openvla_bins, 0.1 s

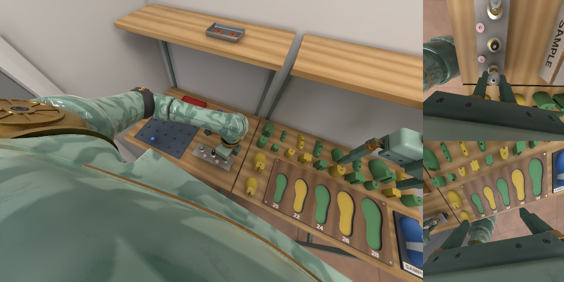R 402 75 349, 0 51 86, 84 46 -27, 110. L 65 63 601, 0 51 86, 62 -68 40, 25. Base. Head 32 59. Camera 631, 0 -51 -86

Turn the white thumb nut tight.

128 128 128 128 128 128 255 128 128 128 128 117 110 44 128 128 128 128 128
